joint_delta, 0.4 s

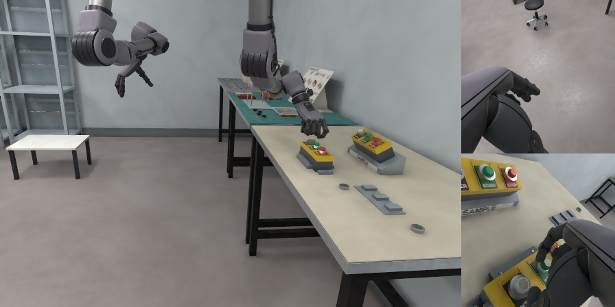R joints 8 -2 66 -33 -94 131, 380 -356 886, 7 -3 -100, -58 -82 -1, 20, tips 15 22 109, 23 71 109, 5 44 74, -11 40 66, -27 38 59. L joints -27 -4 126 -30 -96 123, 251 345 1023, 39 -8 -92, 49 -82 28, 96, tips 15 12 123, 26 -105 124, 5 -106 125, -16 -106 122, -40 -102 103. Torso joints 679. Base. Camera -776 -497 1211, 87 36 -34, 39 -92 4

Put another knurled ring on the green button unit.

R361513645467561619501t500500500i500500500m500500500r500500500l500500500 L500499500499501500500 B500500500
